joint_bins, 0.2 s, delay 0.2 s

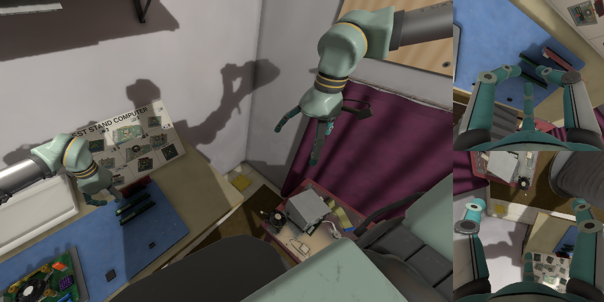R joints -7 125 5 124 -85 81 99, 340 -396 1145, 0 0 -100, 0 100 0, 142, tips 0 -82 147, 71 41 147, -71 41 147. L joints 80 31 -95 79 -125 94 9, 570 191 908, 0 0 -100, 98 -20 0, 30, tips 0 23 147, 20 -11 146, -20 -11 146. Torso joints 433. Base. Camera 99 -36 1476, 63 -30 -71, -43 -90 0

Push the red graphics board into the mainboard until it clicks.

128 128 128 128 128 128 128 255 128 128 128 128 128 128 128 128 128 128 111 131 101 128 131 143 54 128 128 128 128 128 128 128 128 128 128 128 128 128
